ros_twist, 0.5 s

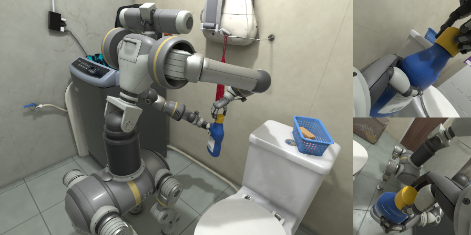R 531 -196 339, -7 4 -100, -93 36 8, 40, tips 10 4 104, 19 58 106, 2 56 105, -11 48 102, -23 50 92. L 540 -189 223, -52 -83 -21, -85 53 1, 57, tips 12 -6 105, 16 -76 105, 2 -76 105, -11 -74 103, -24 -72 91. Camera -371 -748 898, 63 61 -48, 71 -71 2

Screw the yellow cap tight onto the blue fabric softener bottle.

right_twist: {linear: {x: 0.007, y: 0.010, z: 0.001}, angular: {x: 0.02, y: 0.01, z: -1.30}}
right_gripper: {position: 0.025}
right_thumb: {thumb_x: 0.003, thumb_y: -0.001, thumb_z: 0.000}
right_index: {index_x: 0.000, index_y: -0.002, index_z: -0.001}
right_middle: {middle_x: 0.000, middle_y: -0.002, middle_z: -0.001}
right_ring: {ring_x: 0.000, ring_y: 0.000, ring_z: 0.000}
right_little: {little_x: 0.000, little_y: 0.000, little_z: 0.000}
left_twist: {linear: {x: 0.000, y: 0.000, z: 0.000}, angular: {x: 0.00, y: 0.00, z: 0.00}}
left_gripper: {position: 0.042}
left_thumb: {thumb_x: 0.000, thumb_y: 0.000, thumb_z: 0.000}
left_index: {index_x: 0.000, index_y: 0.000, index_z: 0.000}
left_middle: {middle_x: 0.000, middle_y: 0.000, middle_z: 0.000}
left_ring: {ring_x: 0.000, ring_y: 0.000, ring_z: 0.000}
left_little: {little_x: 0.000, little_y: 0.000, little_z: 0.000}
